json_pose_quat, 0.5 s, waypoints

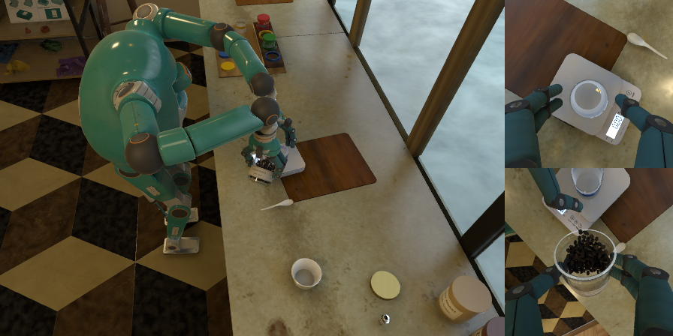R 399 -428 130, 3 5 -100, 87 -49 1, 62, tips 0 -43 145, 12 37 146, -12 36 146. L 469 -308 67, 25 -33 -91, -80 -61 0, 78, tips 0 48 146, 12 -46 147, -12 -47 146. Base. Camera 283 -1107 983, 7 62 -78, 99 -10 1
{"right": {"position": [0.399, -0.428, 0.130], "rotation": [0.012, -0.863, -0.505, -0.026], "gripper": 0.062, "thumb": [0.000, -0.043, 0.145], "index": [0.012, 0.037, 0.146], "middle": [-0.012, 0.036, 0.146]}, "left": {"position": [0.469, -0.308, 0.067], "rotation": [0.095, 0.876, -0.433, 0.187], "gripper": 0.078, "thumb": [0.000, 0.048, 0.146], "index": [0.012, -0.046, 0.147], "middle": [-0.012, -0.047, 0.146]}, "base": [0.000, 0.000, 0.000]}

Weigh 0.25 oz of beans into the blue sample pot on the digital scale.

{"right": {"position": [0.401, -0.427, 0.130], "rotation": [0.012, -0.863, -0.504, -0.025], "gripper": 0.048, "thumb": [0.000, -0.004, 0.133], "index": [0.012, 0.004, 0.137], "middle": [-0.012, 0.004, 0.137]}, "left": {"position": [0.460, -0.297, 0.108], "rotation": [0.102, 0.873, -0.431, 0.204], "thumb": [0.000, 0.049, 0.146], "index": [0.012, -0.047, 0.147], "middle": [-0.012, -0.046, 0.147]}}
